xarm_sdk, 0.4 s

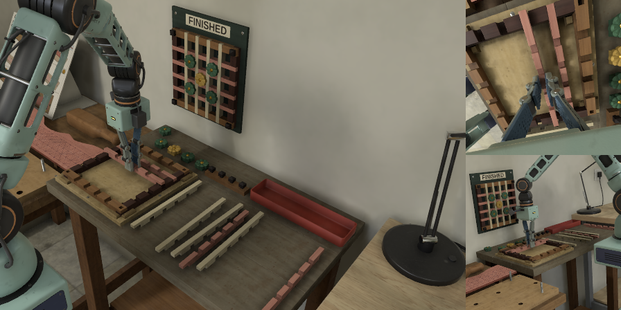R 471 161 47, -1 0 -100, 100 -1 -1, 11. Base. Camera -151 -636 725, 67 50 -55, 62 -78 5
arm.set_servo_cartesian([470.7, 160.8, 47.2, -179.6, 0.1, 89.4])
arm.set_gripper_position(67)
base.move(0.0, 0.0, 0.0)

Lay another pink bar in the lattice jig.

arm.set_servo_cartesian([470.9, 160.6, 37.9, -179.6, 0.1, 89.3])
arm.set_gripper_position(38)
base.move(0.2, 0.2, 0.0)
